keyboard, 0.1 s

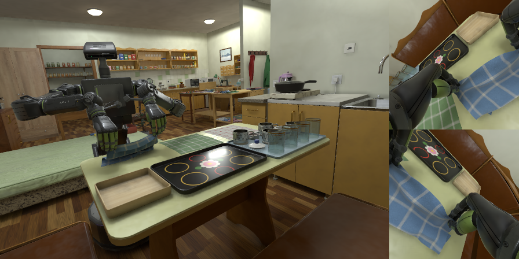R -363 251 822, 0 100 -1, 69 0 -72, 0, tips 15 32 124, 21 47 124, 5 47 126, -13 47 121, -27 49 109. L -206 230 941, 0 100 1, -54 -1 84, 0, tips 15 -44 125, 23 -53 127, 3 -48 126, -12 -46 122, -28 -49 110. Base. Camera 328, -2 23 97, 100 7 0

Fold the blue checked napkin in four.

R> r11 s2 e1 x1 L> d1 r11 s2 e1
